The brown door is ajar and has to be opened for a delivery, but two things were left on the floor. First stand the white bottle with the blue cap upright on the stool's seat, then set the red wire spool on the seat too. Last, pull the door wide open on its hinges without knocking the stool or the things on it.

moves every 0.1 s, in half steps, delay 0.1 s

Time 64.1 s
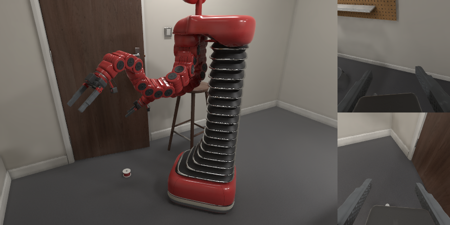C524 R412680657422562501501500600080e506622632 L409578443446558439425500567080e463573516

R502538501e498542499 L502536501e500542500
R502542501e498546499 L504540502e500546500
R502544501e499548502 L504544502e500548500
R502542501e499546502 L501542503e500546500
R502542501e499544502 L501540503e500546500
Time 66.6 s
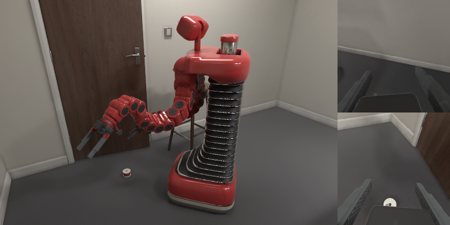C524 R412732657422562501501500600080e506674632 L409630443446558439425500567080e463624516

R502538501e499542497 L502538501e501542498
R502530501e497536497 L502528501e500536496
R501522498e499528497 L502520501e499528497
R501514498e498518499 L502512501e500518500
Re497510501
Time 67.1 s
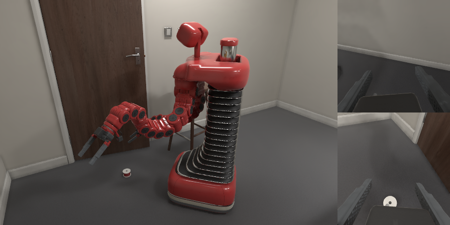C524 R412740657422562501501500600080e506682631 L409638443446558439425500567080e463632515

hold
hold
hold
R502502501 L504500502
R502510501e499512502 L504508502e499514502
R502524501e499526502 L502522501e499528502
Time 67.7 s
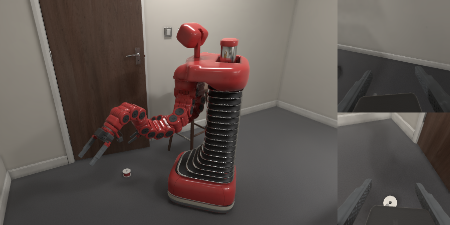C524 R412741657422562501501500600080e506683631 L410639443446558439425500567080e463633515

R500538500e499540502 L499538502e499540502
R500550500e500552504 L502552501e498552504
R500550500e500552504 L502550501e500552504
R502544501e499546502 L502542501e499546502
R502542501e499544502 L502540501e500544500
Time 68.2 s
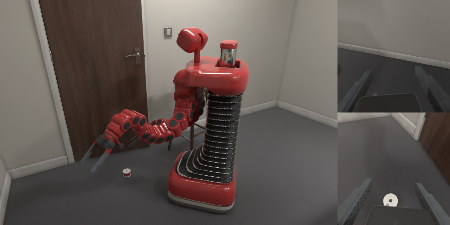C524 R412751657422562501501500600080e506692631 L409649443446558439425500567080e463642516

R502538501e498540499 L502536501e500540500
R500540500e499544502 L502540501e500544500
R502536501e500542500 L502536501e500540500
R502540501e499544502 L502540501e500544500
R502540501e499544502 L502540501e500544500
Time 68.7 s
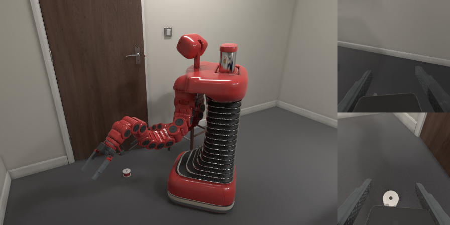C524 R412760657422562501501500600080e506702631 L409658443446558439425500567080e463652516

R500540500e497542501 L502538501e500544500
R500540500e497544501 L502538501e500542500
R500542500e498544499 L502538501e500544500
R502544501e500548500 L502544501e500548500
R502544501e500548500 L502542501e500548500
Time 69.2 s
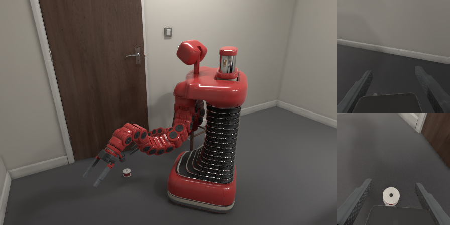C524 R412770657422562501501500600080e506711631 L409668443446558439425500566080e463661516

R500542500e500546500 L502542501e500546500
R500534500e498540499 L502534501e501540498
R500522500e497528497 L502522501e501528498
Re499514497
hold
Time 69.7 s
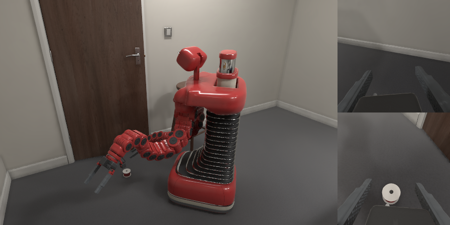C524 R412778657422562501501500600080e506721631 L409676443446558439425500566080e463671516

hold
hold
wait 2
R500502500 L502500501
R500512500e500514500 L502510501e500516500
R502524501e498526499 L502522501e500528500
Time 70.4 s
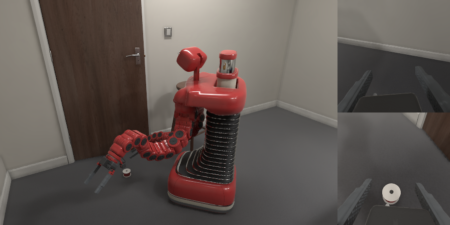C524 R412778657422562501501500600080e506721631 L409676443446558439425500567080e463671516

R502528501e498530499 L502528501e500532500
L502516501
hold
hold
R501500498
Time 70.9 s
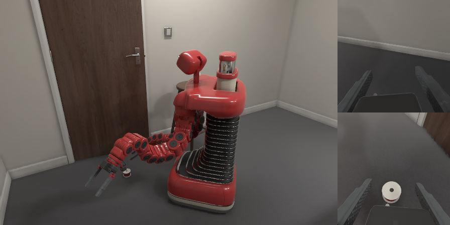C524 R412783657422562501501500600080e505725631 L410681443446558439425500567080e463675516

hold
hold
R496520500501498498500
R491544500500498496500
R484572502501498494500
R482588505501498494500
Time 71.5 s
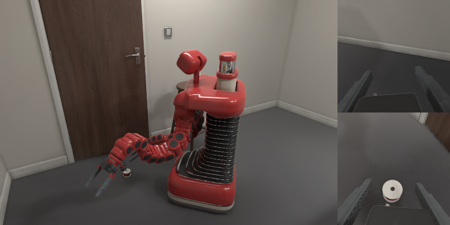C524 R411788657423564500500500600080e505728632 L410681443446558439425500567080e463675516

R479596504500498491500e471542562
R482598501500498491500
R486586503500498491500
R489568504499498493500
R496542505
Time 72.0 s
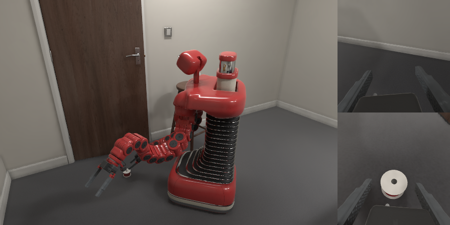C524 R406809657427569500500499600080e499737646 L410681443446558439425500567080e463676515

R497518501498498499500
hold
hold
hold
R500498500
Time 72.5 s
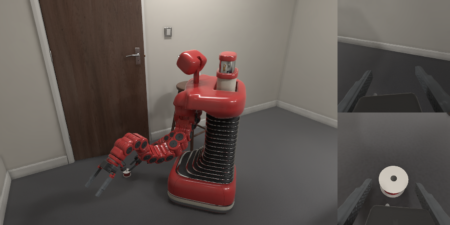C524 R406813657428569499499500600080e497739653 L409681443446558439425500567080e463676516

hold
R500496500 L502502501
Re503508484 L502512501e499518502
Re506514472 L500524500e500528500
Re506520466 L500530500e500534500
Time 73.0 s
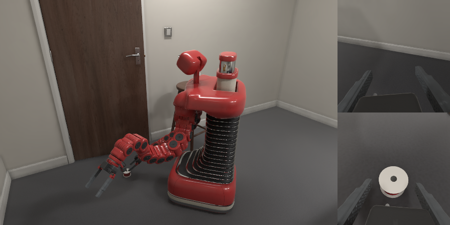C524 R406813657428569499499500600080e497739652 L410682443446558439425500567080e463676516

Re502518470 L502528501e500532500
R502498501 L502520501e500526500
L502512501
hold
hold
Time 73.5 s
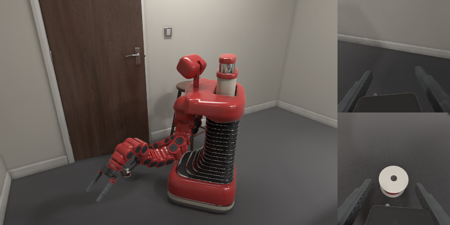C524 R406813657428569499499500600080e498742646 L409688443446558439425500567080e463683515

R500498500
hold
hold
R489514500
R480530500
R475542502500500500500
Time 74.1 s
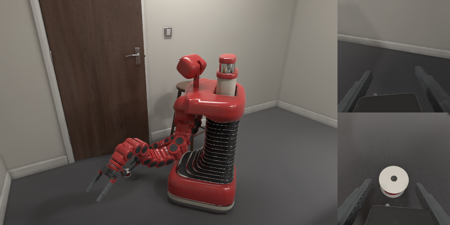C524 R405814657428569499499500600080e497743647 L409688443446558439425500567080e463683516

R474546500
R468538504
R465526505
R471520502 L502496501
R472512503500502500500
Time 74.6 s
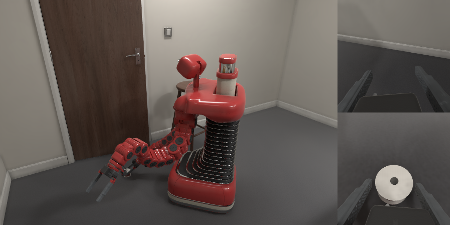C524 R399824657428570499499500600080e489746659 L409688443446558439425500567080e463683516

R479500504 L502496501
R488494502
hold
hold
hold
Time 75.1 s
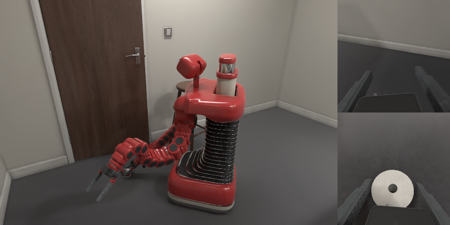C524 R395825658428570500499500600080e482745659 L409688443446558439425500567080e463683516

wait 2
R500496500500500500460
R500496500499500502460 L502496501
R500496500499500502460
R502498501500500500490
R503496499500500500490
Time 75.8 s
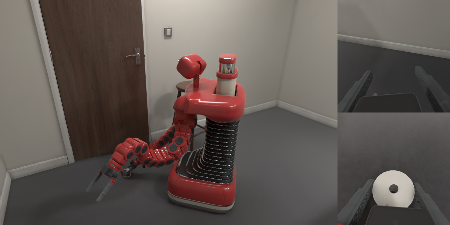C524 R395825657428569500499500600072e482745659 L410688443446558439425500567080e463683516

R504490500500500500490
R507478499
R509460500
R512450498
R508442501 L500498500
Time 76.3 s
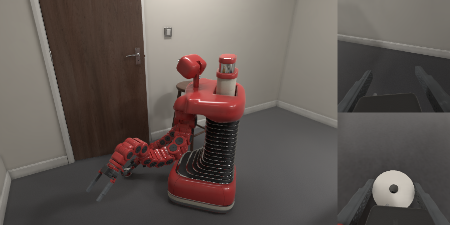C524 R396824657428570500500500600071e486746658 L409688443446558439425500567080e463683516

R510452502
R506466502
L502496501
hold
hold
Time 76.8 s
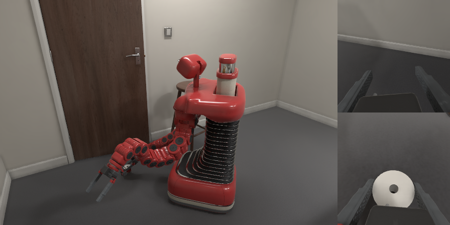C524 R398814657428570500500500600071e491743655 L409688443446558439425500567080e463683515

hold
R502496501 L502494501
R502490501 L502490501
R500482500e499486502 L502482501e499486502
R500474500e498476504 L502474501e499478502
R500464500e498466506 L502464501e498468504
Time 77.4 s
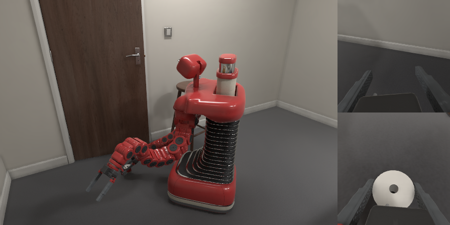C524 R398813658428570500500500600071e492742654 L409687443446558439425500567080e463682515

R500460500e499462502 L502458501e499464502
R500452500e499454502 L502452501e499456502
R500444500e500448500 L502446501e499450502
R503438499e501442498 L502440501e500444500
R503432499e503442493 L502432501e499440497
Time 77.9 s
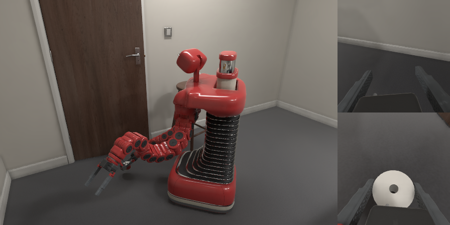C524 R398804658428570500499500600071e491733655 L409678443446558439425500567080e463673515

R502438501e503448493 L502438501e500444496
R499448502e501458498 L502450501e498454499
R500452500e499458502 L502450501e499454502
R500452500e499456502 L502450501e499456502
R502450501e499454502 L502448501e499452502
